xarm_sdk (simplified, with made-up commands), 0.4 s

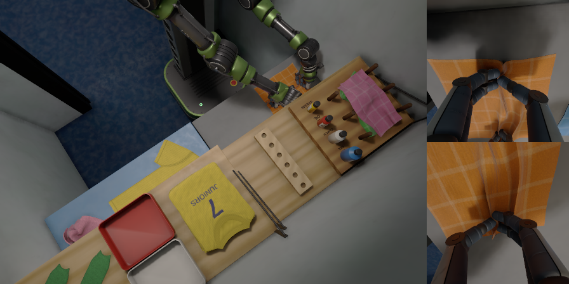R 480 104 -5, 2 0 -100, 99 -14 2, 0, tips 0 -12 142, 12 -1 145, -12 3 143. L 481 281 -5, -1 0 -100, 99 -15 -1, 0, tips 0 8 141, 12 -5 144, -12 -5 144. Base. Camera 700 -405 1376, -16 10 -98, 57 82 0
right.set_servo_cartesian([480.0, 104.1, -5.1, 178.7, -0.4, 82.0])
right.set_gripper_position(0)
right.move_thumb(0.0, -11.6, 142.1)
right.move_index(11.5, -1.1, 144.5)
right.move_middle(-11.5, 2.5, 142.9)
left.set_servo_cartesian([481.2, 280.7, -5.1, -179.4, -0.1, 81.1])
left.set_gripper_position(0)
left.move_thumb(0.0, 8.0, 141.1)
left.move_index(11.5, -5.1, 144.0)
left.move_middle(-11.5, -4.9, 143.9)
base.move(0.0, 0.0, 0.0)

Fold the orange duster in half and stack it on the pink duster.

right.set_servo_cartesian([478.4, 103.6, -2.0, 175.3, -1.5, 82.5])
right.move_thumb(0.0, 1.6, 136.1)
right.move_index(11.5, -14.5, 138.3)
right.move_middle(-11.5, -3.2, 139.9)
left.set_servo_cartesian([480.3, 280.3, -2.0, -179.6, -0.5, 81.1])
left.move_thumb(0.0, -2.3, 136.5)
left.move_index(11.5, 4.0, 139.3)
left.move_middle(-11.5, 4.7, 139.8)
